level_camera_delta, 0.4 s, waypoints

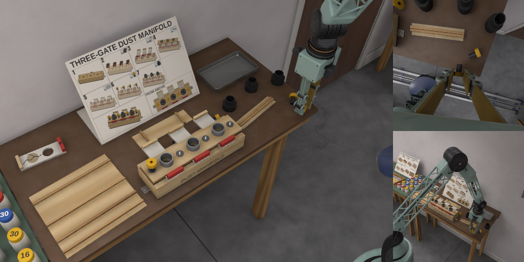R 391 1046 996, -1 100 -1, 71 1 70, 30. Camera 1117, 1 77 64, 100 -1 0

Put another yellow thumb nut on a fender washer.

R359448431454531499491
